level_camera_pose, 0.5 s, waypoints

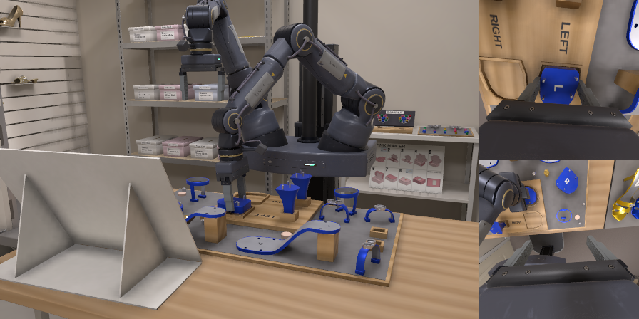R -111 91 1286, 0 100 0, -91 0 41, 110. L -16 367 1126, 8 100 -3, -41 0 -91, 72. Base. Camera 1199, 0 22 98, 100 2 0
R472523572500600500409500541110 L496592532508600497459500409072 B500500500

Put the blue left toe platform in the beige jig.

L496594532508600497459500409090
